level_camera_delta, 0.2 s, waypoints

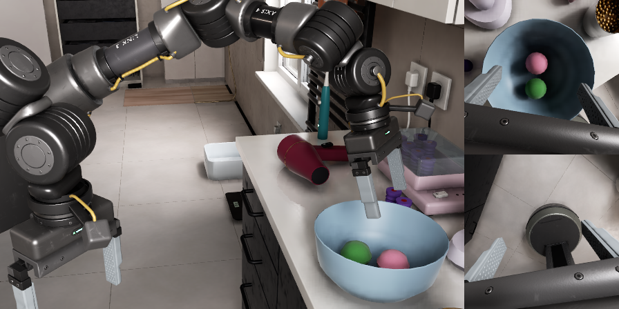R -194 414 509, 0 100 0, -59 0 -81, 110. L 252 396 742, 26 95 -19, -59 0 -81, 110. Camera 552, 0 40 92, 100 0 0

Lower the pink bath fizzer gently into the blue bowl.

R499499500500500500500 L478477506500500500500
